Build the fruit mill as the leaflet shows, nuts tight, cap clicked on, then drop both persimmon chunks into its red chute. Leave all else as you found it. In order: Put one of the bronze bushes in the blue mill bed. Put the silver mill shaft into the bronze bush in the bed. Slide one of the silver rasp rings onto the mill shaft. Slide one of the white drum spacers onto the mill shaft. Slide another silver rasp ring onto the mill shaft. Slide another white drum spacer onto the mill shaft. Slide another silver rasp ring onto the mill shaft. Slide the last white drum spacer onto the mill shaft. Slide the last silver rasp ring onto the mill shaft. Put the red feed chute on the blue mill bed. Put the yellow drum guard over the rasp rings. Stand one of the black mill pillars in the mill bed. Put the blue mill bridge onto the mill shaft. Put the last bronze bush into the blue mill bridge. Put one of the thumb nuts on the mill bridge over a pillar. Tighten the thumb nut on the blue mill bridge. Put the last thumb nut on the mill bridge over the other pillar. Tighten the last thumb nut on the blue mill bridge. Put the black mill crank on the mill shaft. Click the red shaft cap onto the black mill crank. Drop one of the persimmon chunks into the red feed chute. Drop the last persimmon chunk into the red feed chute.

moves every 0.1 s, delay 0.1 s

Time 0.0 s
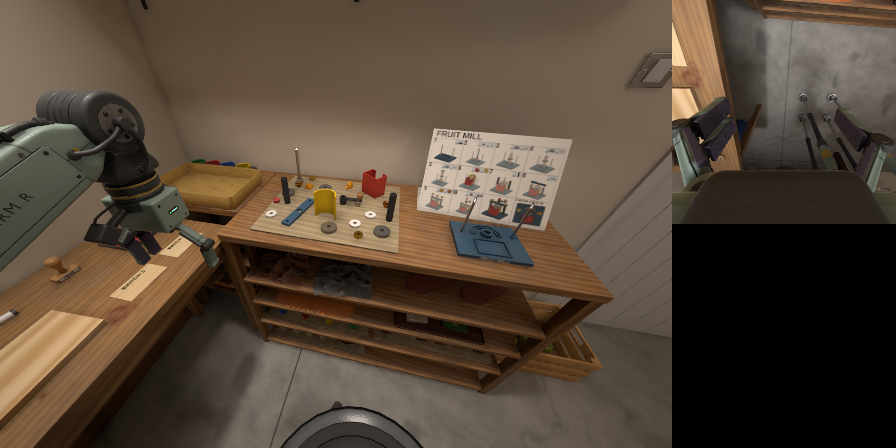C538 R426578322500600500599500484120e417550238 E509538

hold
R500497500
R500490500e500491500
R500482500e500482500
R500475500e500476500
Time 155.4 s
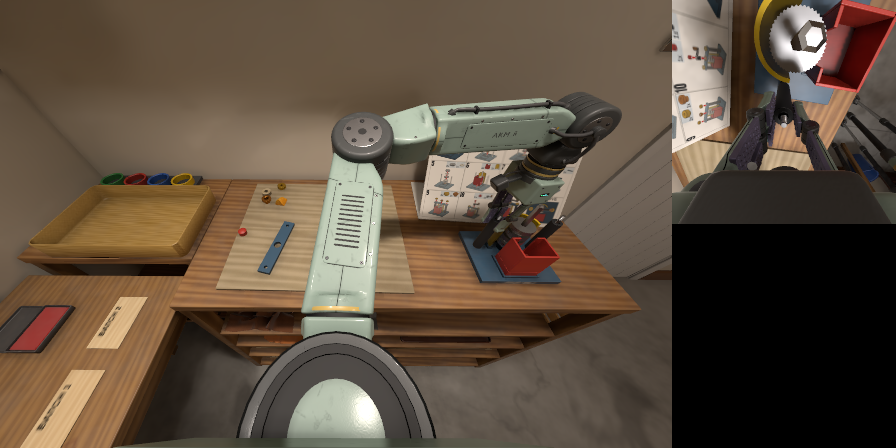C548 R599602342499600500515500401021e510550333 E500549

hold
R500500500500500500513
hold
hold
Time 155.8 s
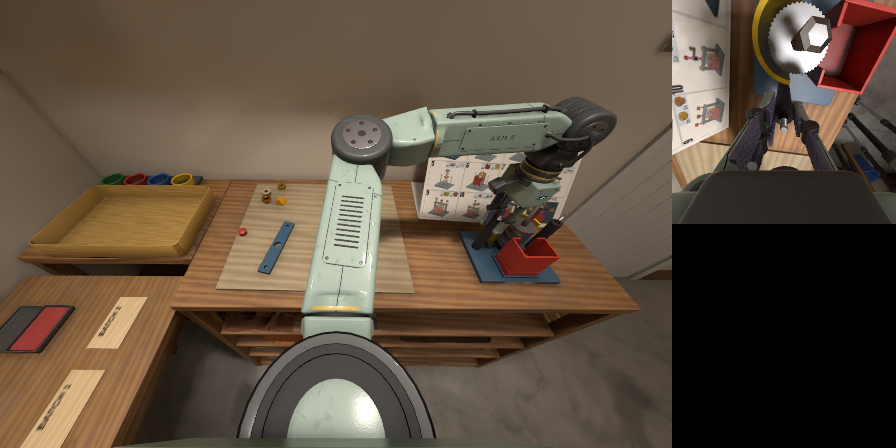C548 R599603342500600500515500401022e510550333 E500549

hold
hold
hold
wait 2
R494494500
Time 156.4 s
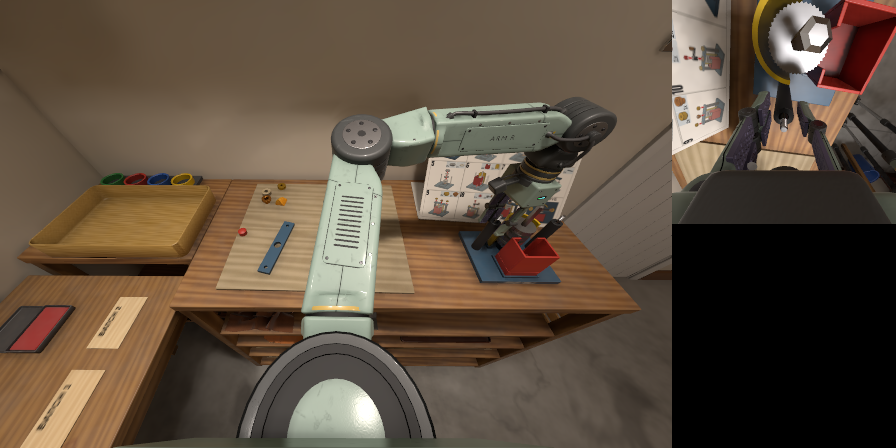C548 R599603342499600500515500401034e510550333 E500549

R485489500500499500500
R470490501500497500500e470491499
R456495501500495500503e457493499
R447500501500491500503e448496497
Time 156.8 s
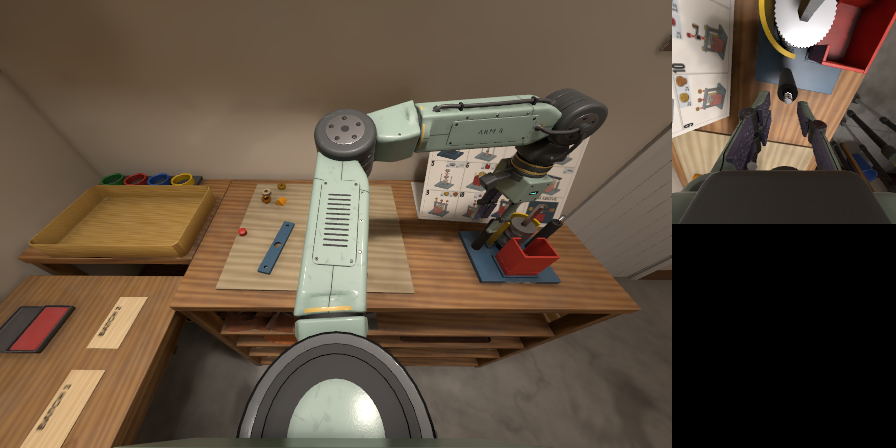C548 R591600342500600500518500402034e503548333 E500549

R443503501500487500500e445498494
R444506501499485501500e447499491
R444507501499484501500e447498487
R442507501499484501500
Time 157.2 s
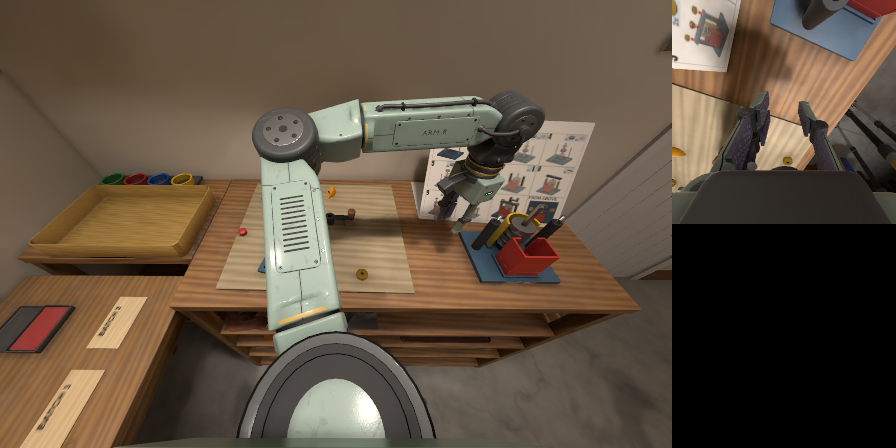C548 R568601342500600500536500407037e481547330 E500549

R441507501500484500504
R443508501500485500500e449503477
R444508501499485501500e452502474
R444507501499485501500e455502471
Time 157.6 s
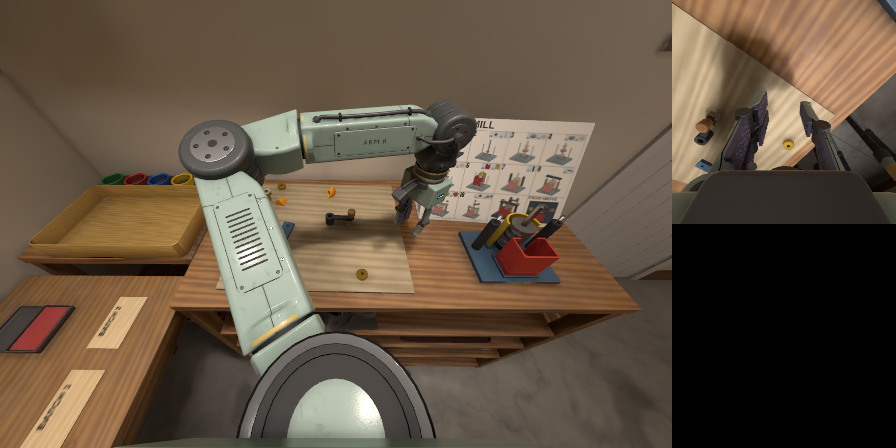C548 R544605343500600501556501417041e458548322 E500549

R443507501499484500500e455505468
R444507501500485500500e458505466
R443508501500485501504e460505463
R443508501500485501500e464506462
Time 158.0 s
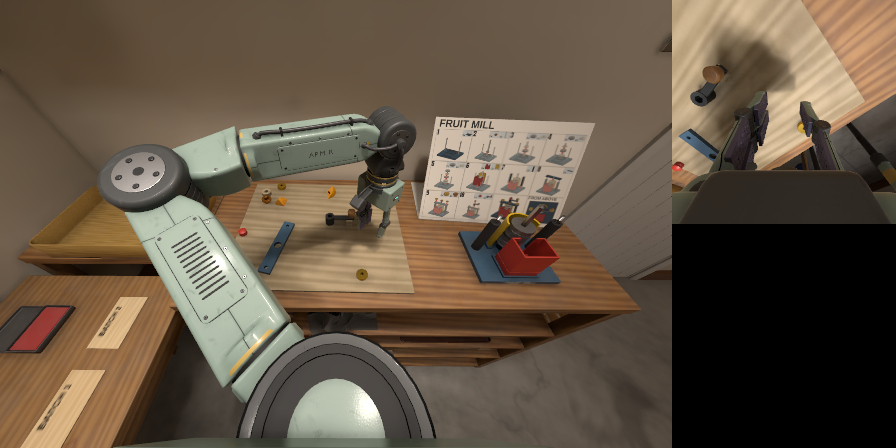C548 R520608343500600500572500431041e439550309 E500549

R443508501499484501505e467507461
R444507501500484500500e471506460
R443508501500484500500e474507459
R443508501500485501500e477507460
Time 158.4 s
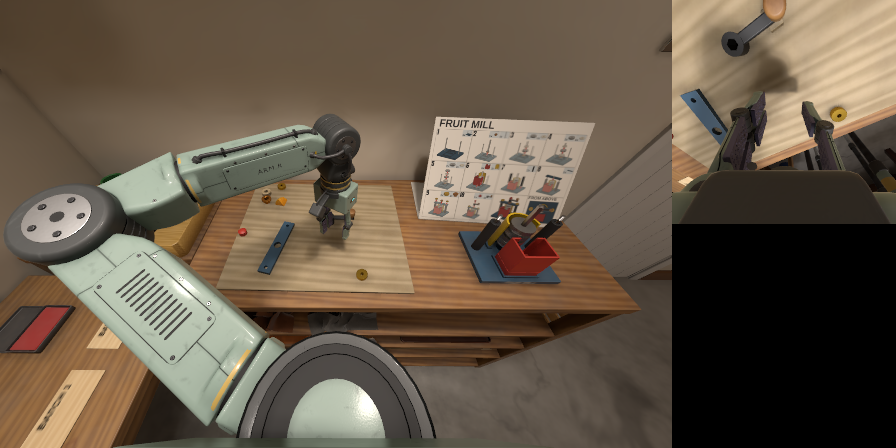C548 R496611344500600500586500450047e425553292 E500549

R445508501499485501503e482506464
R443508501500485501500e484505463
R444509501500486500500e486507465
R448510501500491500500e489509470
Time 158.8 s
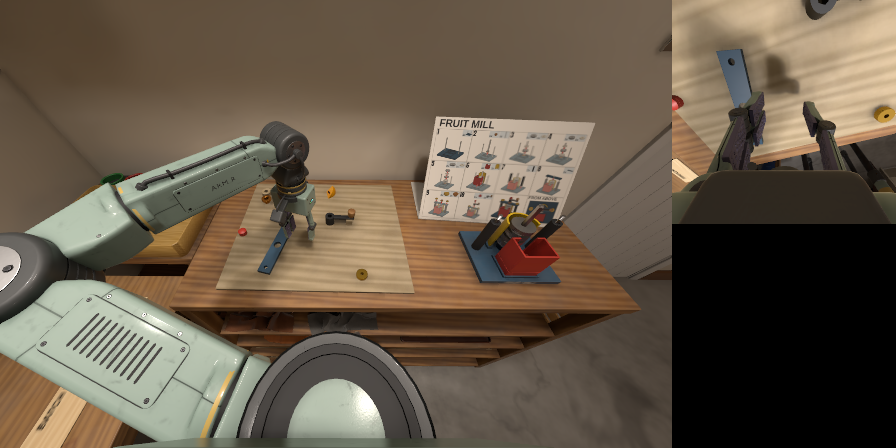C548 R473614344500600500595500469050e416555276 E500549

R456512501e492510478
R472514501500499501500
R490515500
R500510500
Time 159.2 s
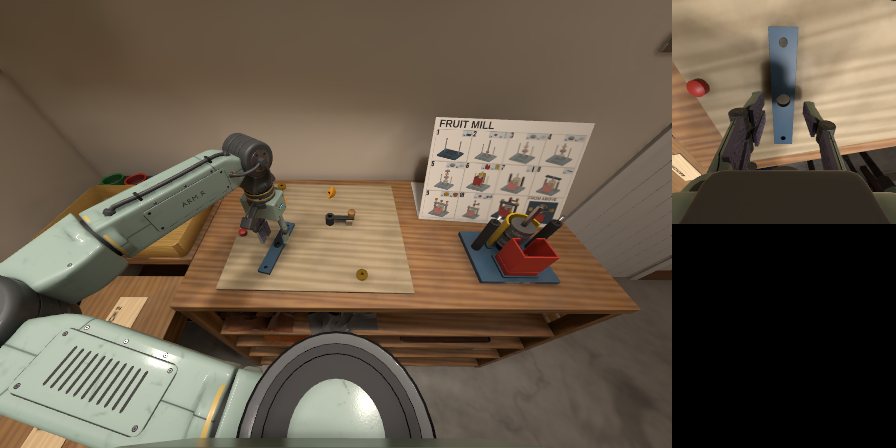C548 R458620345501600500597499475050e413560266 E500549

hold
hold
hold
hold
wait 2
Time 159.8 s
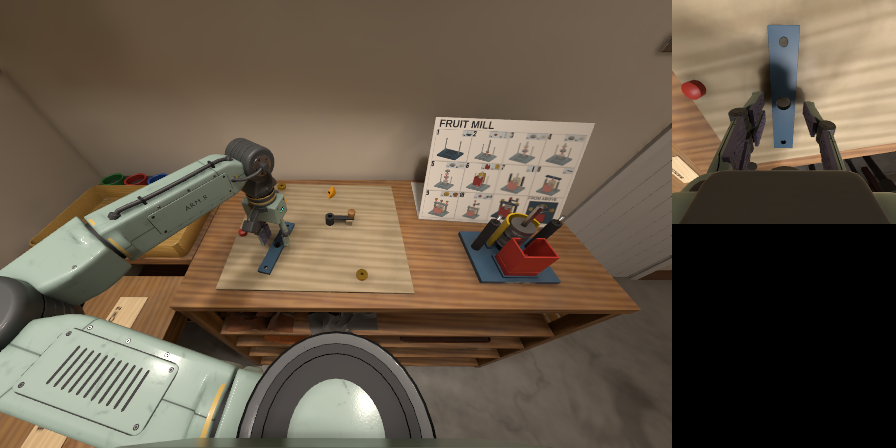C548 R458621344500600500597500475050e412561266 E500549

R500506500
R499511500
R500513500
R500509500500500500474
R500506500
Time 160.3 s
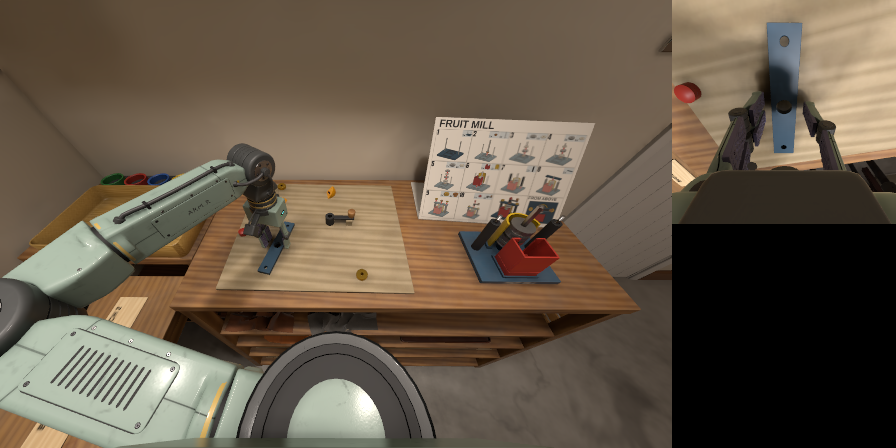C548 R458625344500600500597500475050e412563267 E500549

hold
R500501500
hold
hold
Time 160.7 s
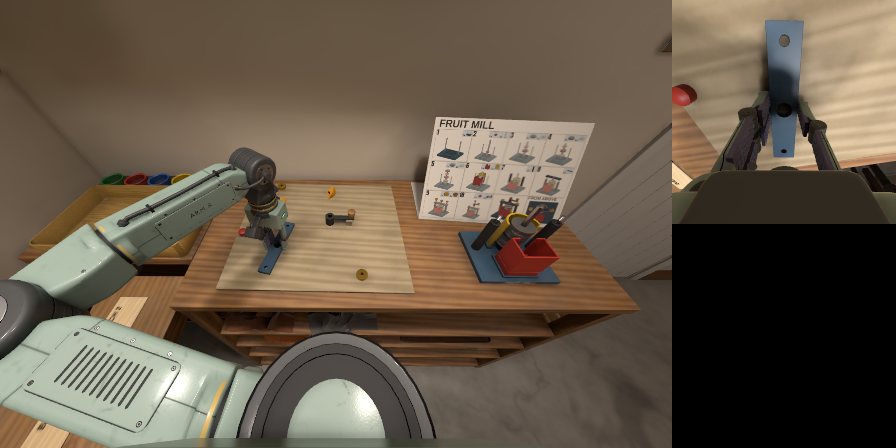C548 R458627345500600500597500475034e412564267 E500549

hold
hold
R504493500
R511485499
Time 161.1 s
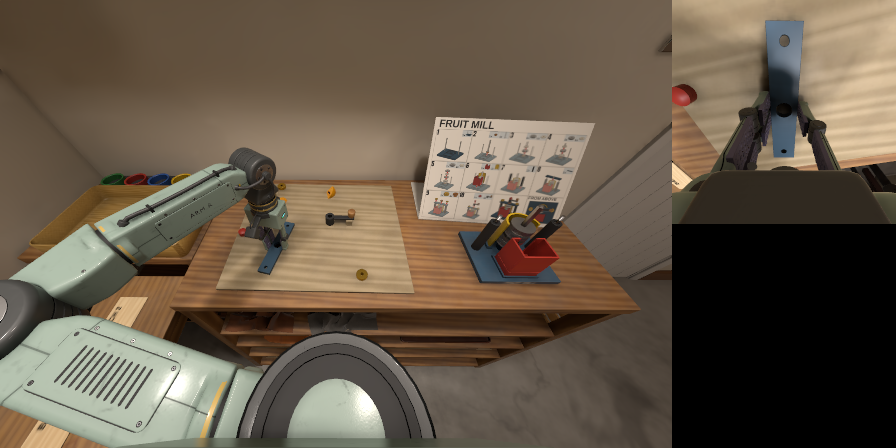C548 R458627345500600500597500475034e412564267 E500549

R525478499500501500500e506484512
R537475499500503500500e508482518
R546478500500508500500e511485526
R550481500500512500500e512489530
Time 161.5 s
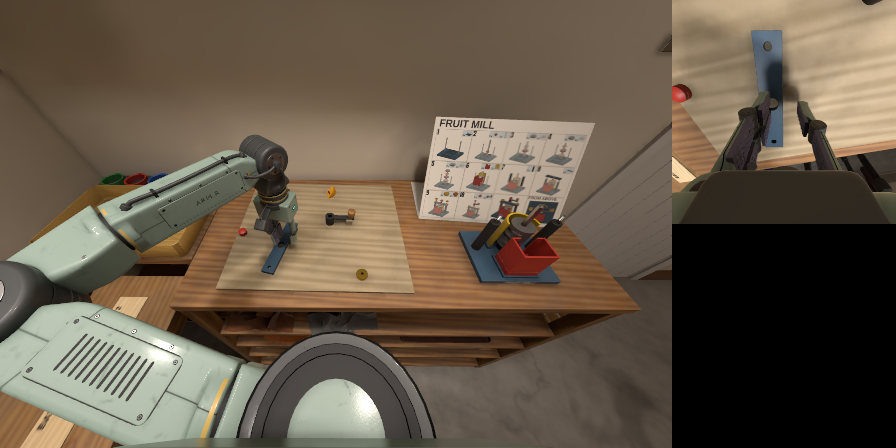C548 R467618344500600500596500473034e414558271 E500549

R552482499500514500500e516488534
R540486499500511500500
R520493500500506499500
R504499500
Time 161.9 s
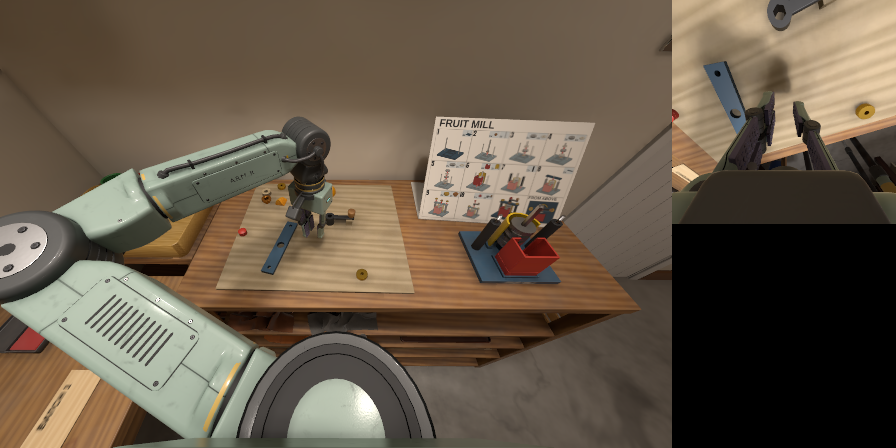C548 R487611344499600500590501457024e420553284 E500549

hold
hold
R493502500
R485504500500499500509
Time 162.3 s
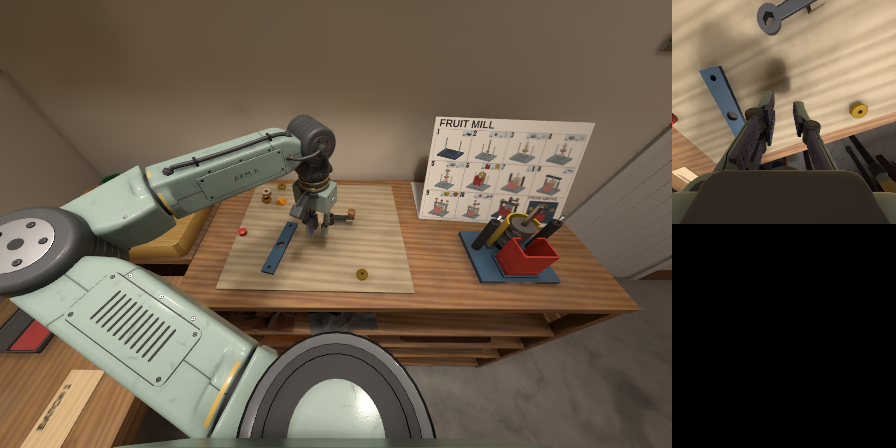C548 R488611344500600500590500456024e420554284 E500549

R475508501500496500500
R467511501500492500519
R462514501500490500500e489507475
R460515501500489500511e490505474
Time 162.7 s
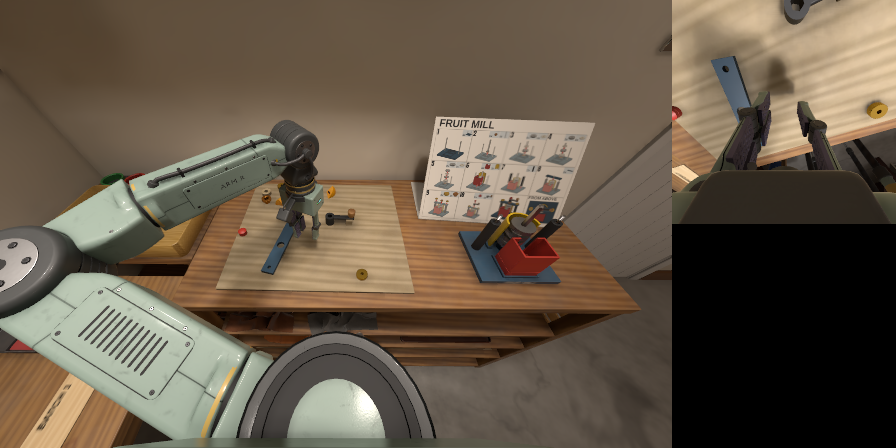C548 R479614344500600500592500461039e417557278 E500549

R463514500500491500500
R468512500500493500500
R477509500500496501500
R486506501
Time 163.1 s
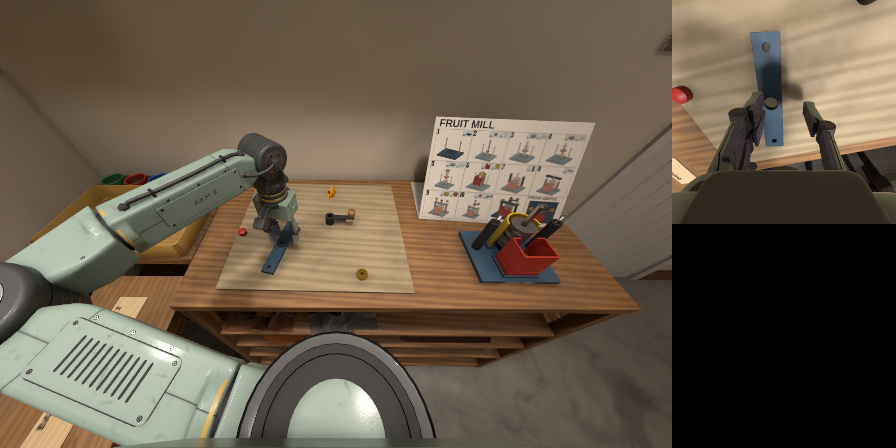C548 R463619344501600500596499473050e413560269 E500549

R494503500
hold
R500500500
hold
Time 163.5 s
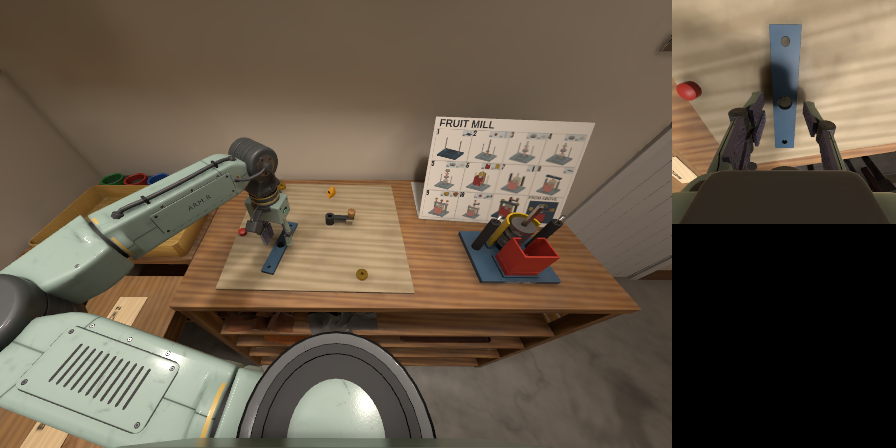C548 R460621344500600500597500475050e412561267 E500549

hold
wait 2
R501506500
R501511500
R501513499
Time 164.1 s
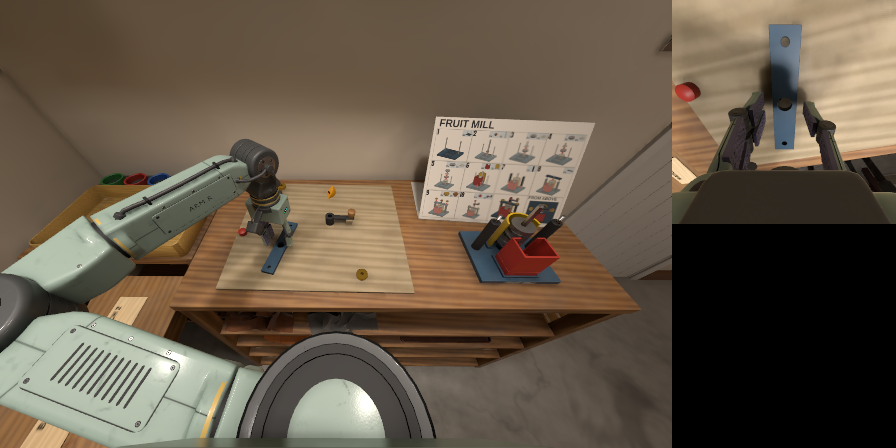C548 R460623344500600500597500475050e412562267 E500549

R500510499500500500474
R500506500
hold
hold
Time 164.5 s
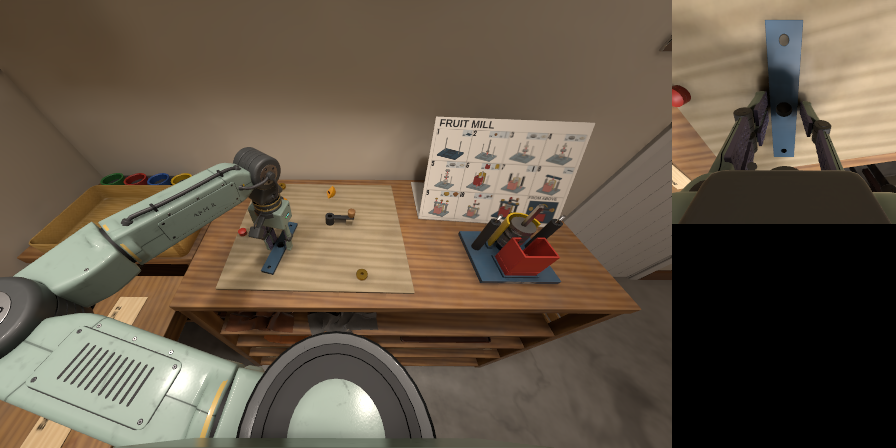C548 R460626344500600500597500474038e412564268 E500549

R500500500
hold
hold
R505492500
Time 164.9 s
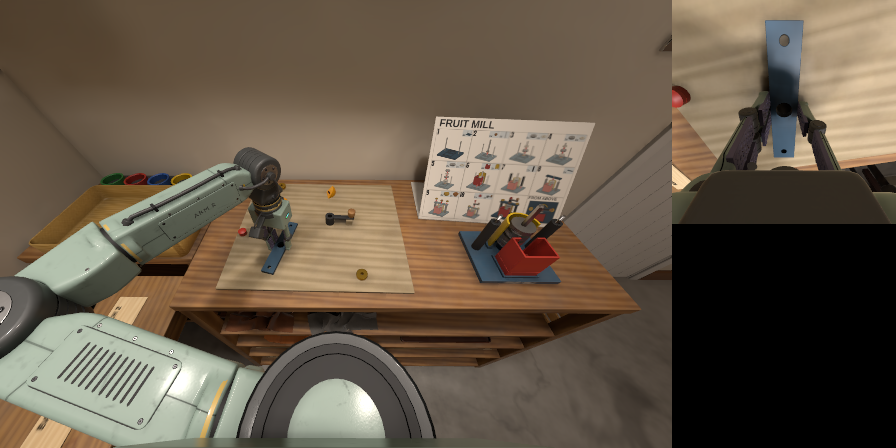C548 R460626344500600500597500475034e412564268 E500549

R512484500e503488505
R527477500500502500500e506485514
R540474499500504500500e509484522
R551475499500509500500e512485529
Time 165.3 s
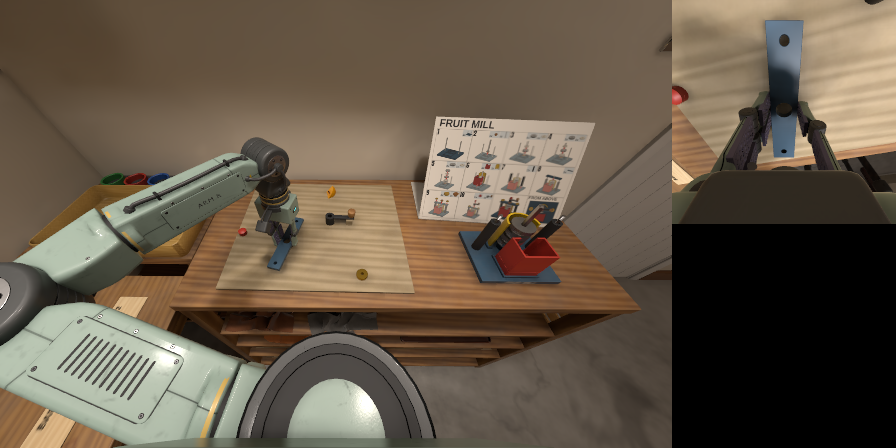C548 R468620344500600500596500473034e413561270 E500549

R554477499500513499500e515487533
R555479499500515499500e518488536
R555479499500516500500e522488539
R555481499500515500500e524487538
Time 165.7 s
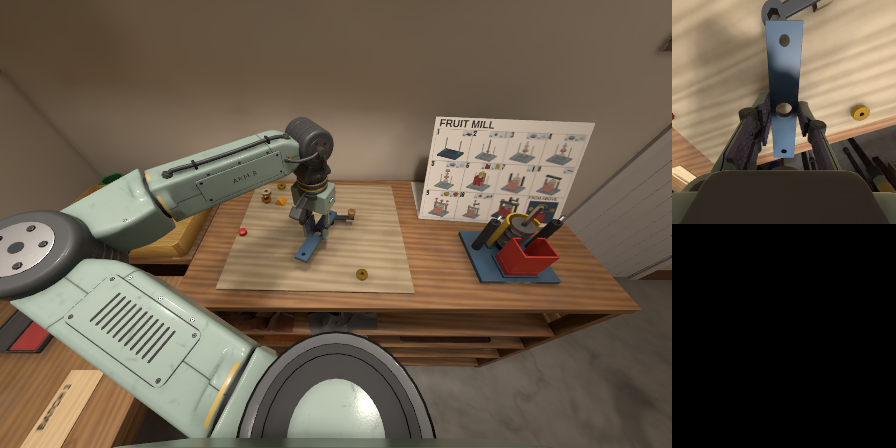C548 R490611344500600500590500456034e420555284 E500549

R555481500500515499500e528487538
R556481500500515499500e531488538
R555481499500515500500e534489537
R556481499500516500500e538489537
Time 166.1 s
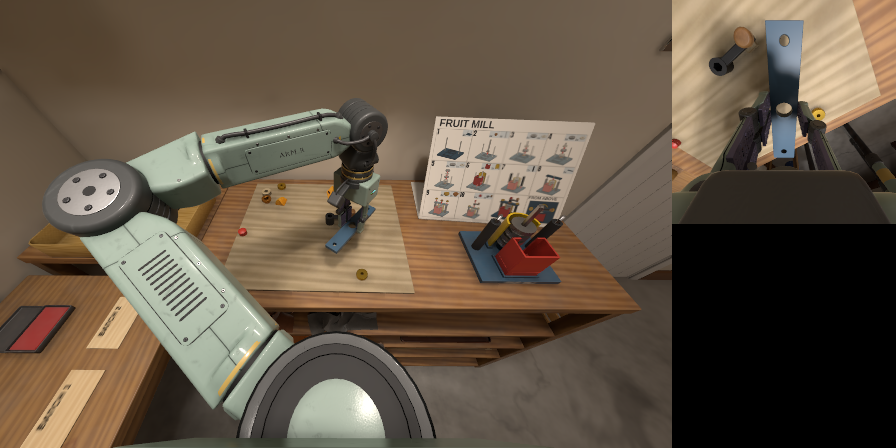C548 R513603343500600500578500437034e431549300 E500549

R554481500500515499500e539489533
R555481499500515499500e542489531
R555481499501515499500e545490528
R555481499501515499500e547491525
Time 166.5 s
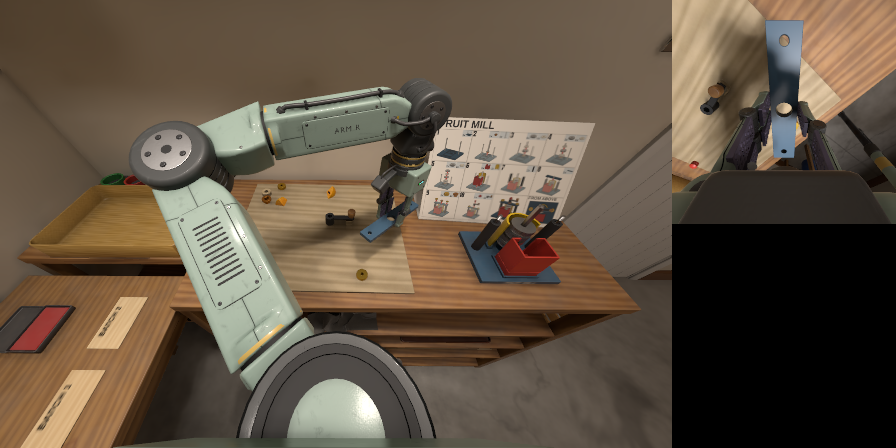C548 R536596343500600499562500422034e448545315 E500549

R555481499500515499500e549492523
R555481499500515500500e552491520
R556481499500515500500e553492517
R555482499501515499500e553494513
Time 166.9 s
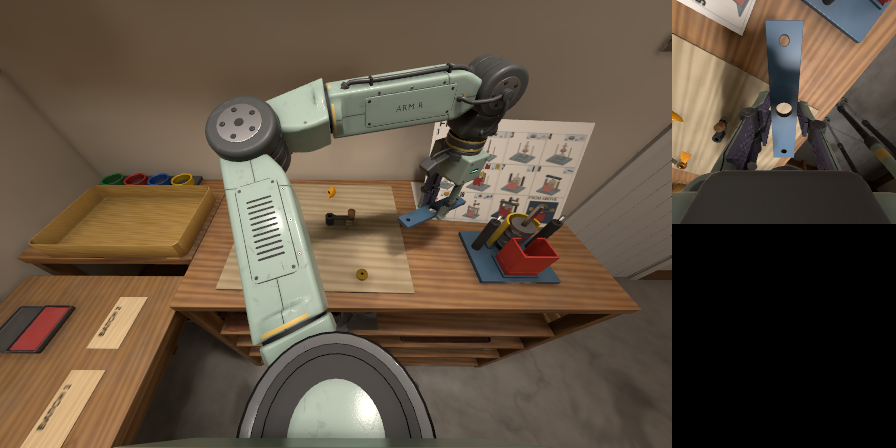C548 R559588342499600499544500410034e469541325 E500549

R556481499501516499500e555495510
R556481500501516499500e556495506
R555481500501515500500e557496502
R555482499501515500500e558497498
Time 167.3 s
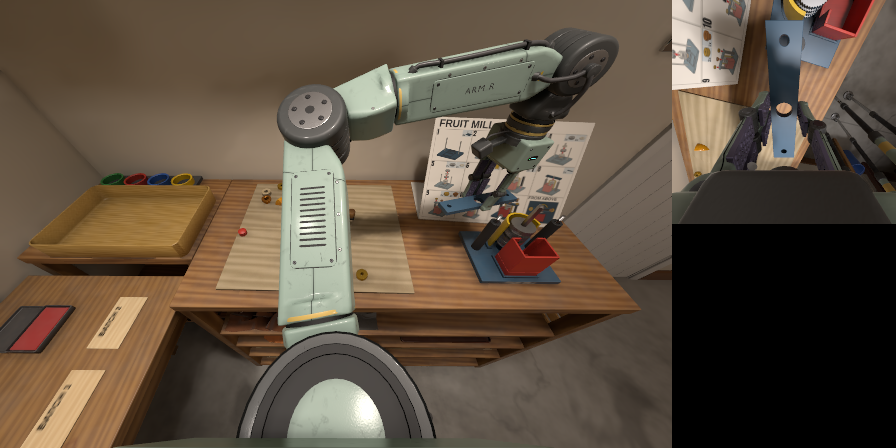C548 R583581342500600499522499402034e492539329 E500549

R556483499500515499500e558498494
R557484499500513499500e560499490
R556488500501511499500e559501486
R545502500501507499500e546506488
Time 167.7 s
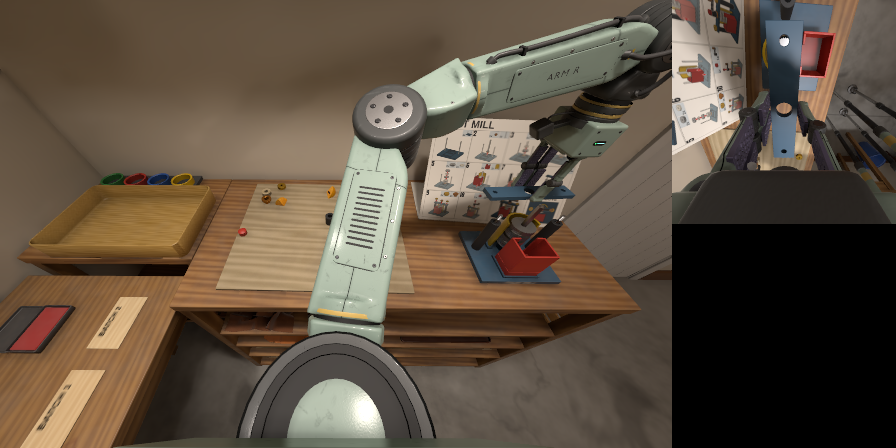C548 R606574341499600499502499400034e518538327 E500549

R533515500501503499500e531510493
R516520501e512510500
R505518501e501508504
R499510501e497505504
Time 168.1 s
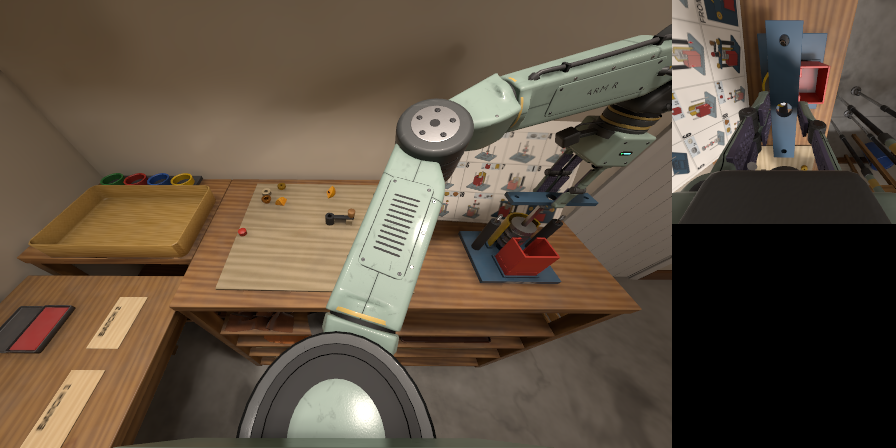C548 R618580341500600500497500400034e533541323 E500549

Re498501501
hold
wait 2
R500499500
hold
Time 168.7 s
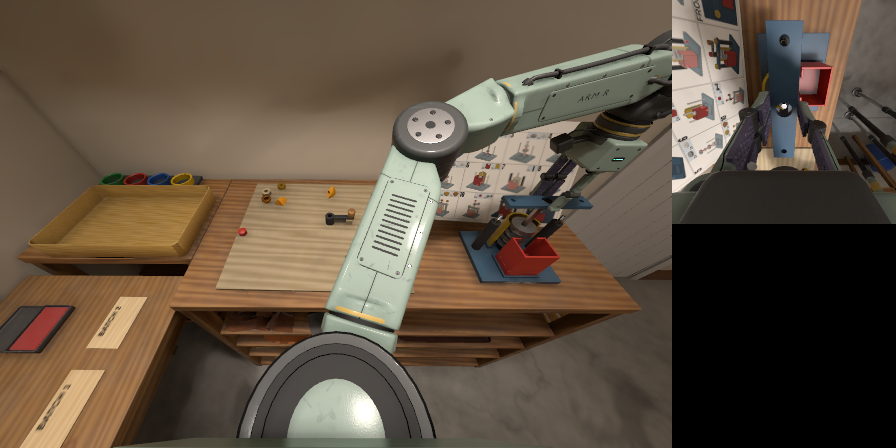C548 R618582341500600500498500400034e532542324 E500549

hold
R500500500
R500502500501499500500
R499504500
R499504500
R500504500
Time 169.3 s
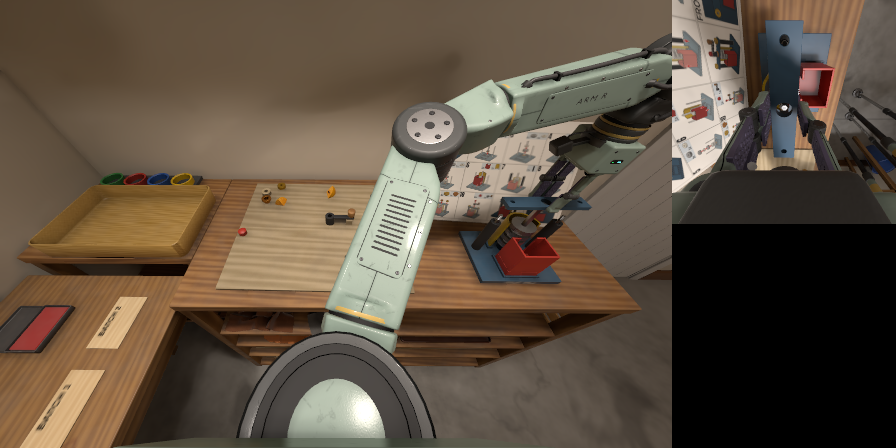C548 R618583341500600501498501400034e531543325 E500549

R500504500
R500505500
R500504500
R500504499
